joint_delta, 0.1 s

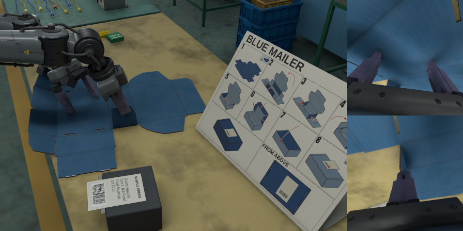R joints 45 -8 -9 37 6 -64 6, 720 -121 918, 34 1 -94, -1 100 1, 3. L joints 23 -5 -16 63 -27 -59 0, 601 10 870, 34 -32 -88, 69 73 0, 94. Torso joints 557. Base. Camera 691 -920 1489, 16 78 -60, 98 -20 0

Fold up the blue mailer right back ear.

R499502492502511497505511 L497503493492505502497501 B500500500
